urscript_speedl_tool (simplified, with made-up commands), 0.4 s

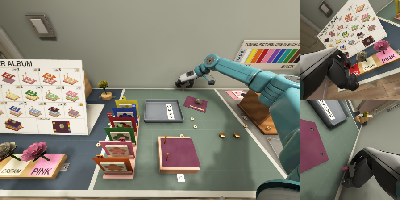R 214 387 586, 5 94 34, -99 0 14, 16, tips 17 24 106, 17 67 107, 6 44 74. L -456 257 73, 0 100 0, 26 0 -97, 24, tips 16 -19 106, 17 -74 108, 6 -43 74. Base. Head -28 40. Camera 404, 0 64 77, 100 0 0

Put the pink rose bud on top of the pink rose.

right: speedl(in_tool([0.005, -0.001, 0.014, 0.00, 0.00, 0.00]), a=5)
right: rq_move(220)
right: set_thumb([0.000, 0.002, 0.000])
right: set_index([0.000, 0.000, 0.000])
right: set_middle([0.000, 0.000, 0.000])
left: speedl(in_tool([0.000, 0.000, 0.000, 0.00, 0.00, 0.00]), a=5)
left: rq_move(190)
left: set_thumb([0.000, 0.000, 0.000])
left: set_index([0.000, 0.000, 0.000])
left: set_middle([0.000, 0.000, 0.000])
set_base([0.000, 0.000, 0.000])
set_head([0.00, 0.00])
